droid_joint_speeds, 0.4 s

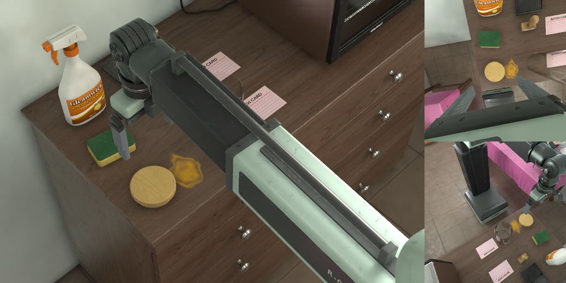R joints 3 177 0 -90 -7, 748 -41 202, 1 0 -100, 7 -100 0, 110. Torso joints 778. Camera 22 426 1311, 45 -40 -80, -68 -74 -2

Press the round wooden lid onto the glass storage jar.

[0.00, 0.000, 0.00, 0.00, 0.00, 0.00, -0.099]
